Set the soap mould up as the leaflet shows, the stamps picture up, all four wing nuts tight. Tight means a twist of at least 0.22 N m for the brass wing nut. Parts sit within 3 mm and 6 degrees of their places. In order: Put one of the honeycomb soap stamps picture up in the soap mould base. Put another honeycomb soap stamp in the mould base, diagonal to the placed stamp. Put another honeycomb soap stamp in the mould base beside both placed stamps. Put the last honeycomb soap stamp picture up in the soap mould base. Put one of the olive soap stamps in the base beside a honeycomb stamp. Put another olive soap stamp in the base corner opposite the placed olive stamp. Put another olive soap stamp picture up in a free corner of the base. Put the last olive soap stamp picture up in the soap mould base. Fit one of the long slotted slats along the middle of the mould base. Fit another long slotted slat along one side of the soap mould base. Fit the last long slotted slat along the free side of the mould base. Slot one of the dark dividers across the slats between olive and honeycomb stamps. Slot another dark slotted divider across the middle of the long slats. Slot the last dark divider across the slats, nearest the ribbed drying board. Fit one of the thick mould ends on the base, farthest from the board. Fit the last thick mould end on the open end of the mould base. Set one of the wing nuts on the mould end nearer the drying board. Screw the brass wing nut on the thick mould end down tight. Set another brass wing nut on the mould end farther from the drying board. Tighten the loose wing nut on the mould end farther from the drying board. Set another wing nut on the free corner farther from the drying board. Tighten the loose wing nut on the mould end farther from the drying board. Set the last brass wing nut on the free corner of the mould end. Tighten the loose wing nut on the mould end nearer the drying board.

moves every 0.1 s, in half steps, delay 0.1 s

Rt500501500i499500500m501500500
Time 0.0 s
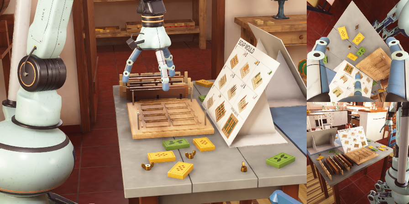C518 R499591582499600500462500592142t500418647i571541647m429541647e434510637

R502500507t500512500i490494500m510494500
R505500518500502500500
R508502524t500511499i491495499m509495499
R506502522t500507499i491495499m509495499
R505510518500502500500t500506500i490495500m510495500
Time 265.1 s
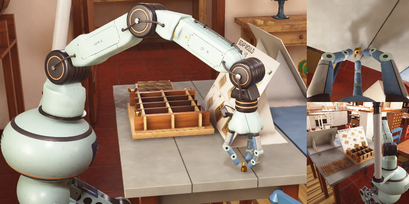C518 R561648566500600500600500506030t500477646i520512646m480512647e496556616

R500518500
R500514500
R500508500t500504499i496497498m505497498
R500506500t500504500i496498500m504497500
Rt500504500m504498500
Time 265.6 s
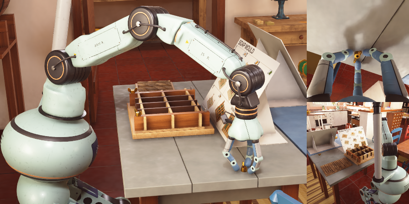C518 R561652566500600500600500506029t500477646i520511646m480512646e496558616

Rt500503501i498499501m503498501
Rt500504500i497498500m504498500
Rt500504500i496498500m504498500
Rt500505500i496498500m505497500
Rt500501500i496498500
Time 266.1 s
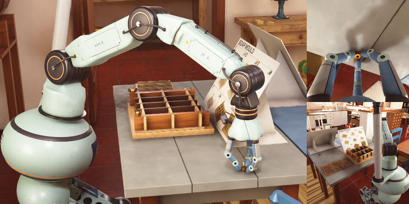C518 R561652566500600500600500506017t500483646i515509646m486508647e496558616

Rt500499500i496497500m500499500
Ri496497500
Ri498498500
Rt500506498i495496497m507496497
Rt500511495i490493493m513493493
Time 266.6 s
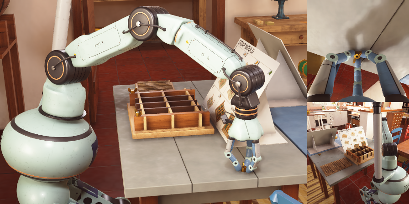C518 R561652566500600500600500506012t500484647i511507647m488506646e496558616

Rt500514494i486491491m517491491
Rt500513494m514491491
hold
Rm513491492
hold
R500498500
R500480503500498500500
R499458504500494500500
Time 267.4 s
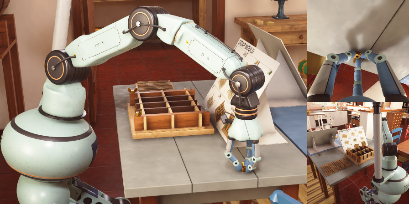C518 R561652566500600500600500506010t500485646i510507646m490506646e496558616

R497442509500486500500
R496438516500480500500
R492438528500474500500
R488440541500468500500
R484446554500462500500
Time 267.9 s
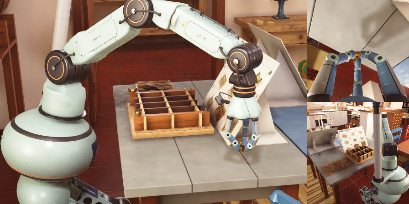C518 R559636571500600500597500524010t500485646i510507646m490506646e493549620

R482454566499458501500
R478464578499452501500i488490492m512490492
R475472590501446501500
R473480598501442501500
R472488603501438501500
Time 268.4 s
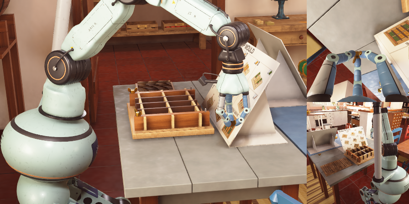C518 R554626591500600500577500563010t500485646i510506646m490505646e485533633

R470494613500434500500
R468498615500434500500
R468500618501436501500
R468502613501442501500
R473504598501452501500
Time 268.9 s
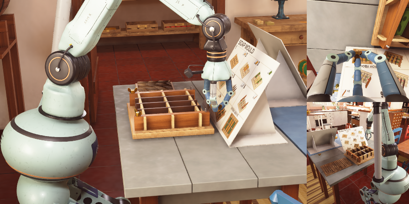C518 R546625622500600500527500596010t500484646i510506646m490505646e475521648

R477506585501462501500
R483508567500476500500
R486510550500486500500
R491512533
R495514517
